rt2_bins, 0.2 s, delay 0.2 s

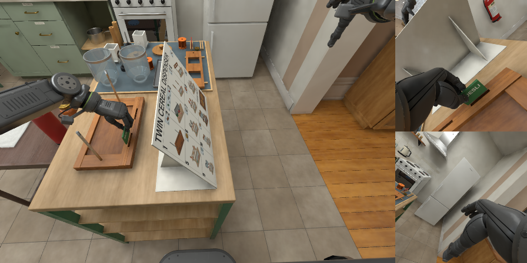R 571 -329 384, 49 -9 -87, 85 -15 50, 81, tips 13 -10 103, 18 89 104, 3 90 105, -11 90 102, -24 88 86. L 525 229 79, 1 -14 -99, 1 99 -14, 0, tips 13 -33 104, 20 -44 105, 5 -44 105, -8 -36 47, -18 -36 43. Base. Head -2 52. Camera 129 -3 560, 61 -2 -79, -4 -100 0

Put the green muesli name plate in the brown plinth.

0 128 128 128 128 128 128 0 128 128 128 128 128 128 128 128 128 128 128 128 128 128 128 128 127 127 131 130 128 255 128 128 128 128 128 128 128 128 128 128 128 128 128 128 128 128 128 128 128 128
